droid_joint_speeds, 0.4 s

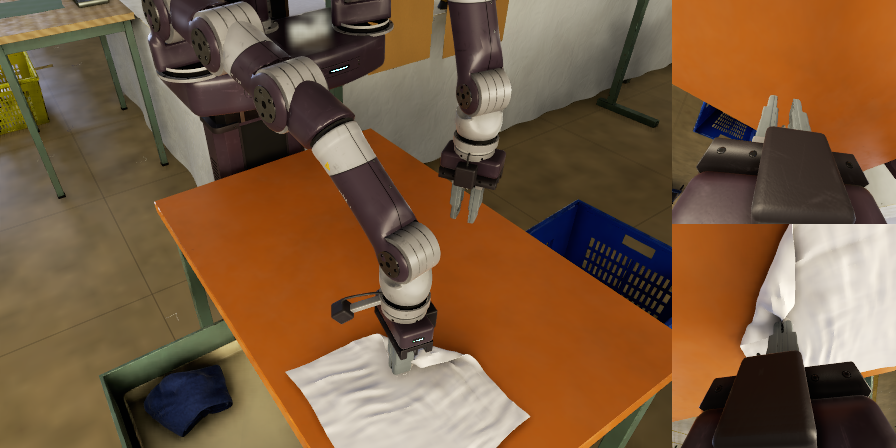R joints -7 96 -4 35 0 53 -70, 613 -126 814, 1 0 -100, 97 -23 1, 2. L joints -10 49 14 91 0 26 -50, 483 113 921, 0 0 -100, -86 -50 0, 20. Torso joints 805. Base. Camera 992 -461 1481, -67 41 -62, 54 84 -3

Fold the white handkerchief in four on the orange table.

[-0.02, -0.73, 0.19, 1.34, -0.01, -0.80, 0.26, 0.97, -0.09, 0.07, 0.13, -0.18, -0.02, -0.02, -0.55, 0.68, 0.016, 0.000, 0.000, 0.000]
